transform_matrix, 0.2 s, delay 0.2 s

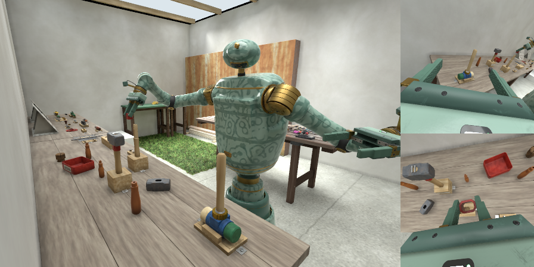R 551 -342 298, 54 16 -83, 28 -96 -1, 35. L 205 528 299, 90 -44 -7, -43 -90 6, 110. Base. Camera 794 768 452, -51 -83 -23, -85 53 0
right matrix: 0.797 0.275 0.538 0.551 0.223 -0.961 0.161 -0.342 0.561 -0.009 -0.827 0.298; gripper: 0.035
left matrix: 0.090 -0.433 0.897 0.205 0.027 -0.899 -0.437 0.528 0.996 0.064 -0.069 0.299; gripper: 0.110
base: 0.000 0.000 0.000

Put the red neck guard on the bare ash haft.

right matrix: 0.797 0.275 0.538 0.551 0.224 -0.961 0.161 -0.341 0.561 -0.008 -0.828 0.298; gripper: 0.025
left matrix: 0.090 -0.434 0.897 0.205 0.028 -0.899 -0.437 0.528 0.996 0.065 -0.069 0.298
base: -0.009 0.077 -0.102
